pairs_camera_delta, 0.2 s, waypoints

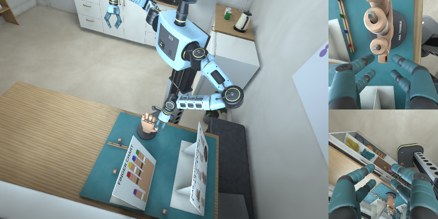R -369 -605 1201, -23 73 64, 87 -14 47, 31, tips 19 -24 131, 19 24 131, -19 23 131, -19 -24 131. L -25 96 1058, -30 63 72, 32 -64 70, 32, tips 19 24 131, 19 -25 131, -19 -24 131, -19 24 131. Base. Camera 1051, 15 -60 -79

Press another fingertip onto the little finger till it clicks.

R: position x=+0 y=+0 z=+0 rotation rx=+0.0 ry=+0.1 rz=-0.1 grip=+1 thumb thumb_x=+0 thumb_y=-1 thumb_z=+0 index index_x=+0 index_y=+0 index_z=+0 middle middle_x=+0 middle_y=+0 middle_z=+0 ring ring_x=+0 ring_y=+0 ring_z=+0 | L: position x=+4 y=-10 z=-25 rotation rx=+1.1 ry=+1.4 rz=+0.5 grip=-1 thumb thumb_x=+0 thumb_y=+0 thumb_z=+0 index index_x=+0 index_y=+0 index_z=+0 middle middle_x=+0 middle_y=+0 middle_z=+0 ring ring_x=+0 ring_y=+0 ring_z=+0 | base forward=+0 left=+0 turn_left=+0.0
